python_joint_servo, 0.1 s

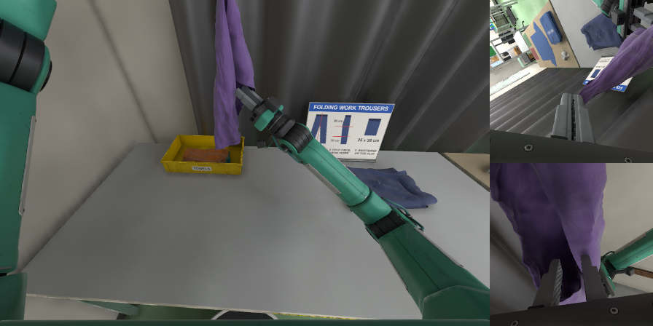R joints 51 27 -45 109 -155 3 -144, 641 7 458, 46 74 48, -85 52 2, 24. L joints 120 17 -65 41 135 -97 13, 646 66 731, -5 -84 -54, 60 41 -69, 2. Torso joints 632. Base. Head 0 42. Camera 140 0 629, 74 0 -67, 0 -100 0
right.servo_j([0.896, 0.465, -0.780, 1.898, -2.698, 0.045, -2.522])
right.gripper.move(0.024)
left.servo_j([2.091, 0.299, -1.127, 0.713, 2.351, -1.685, 0.233])
left.gripper.move(0.002)
torso.move(0.632)
base.move(0.000, 0.000, 0.000)
head.move(-0.001, 0.733)

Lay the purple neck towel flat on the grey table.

right.servo_j([0.912, 0.446, -0.780, 1.880, -2.698, 0.037, -2.523])
left.servo_j([2.091, 0.300, -1.126, 0.714, 2.351, -1.684, 0.234])
left.gripper.move(0.005)
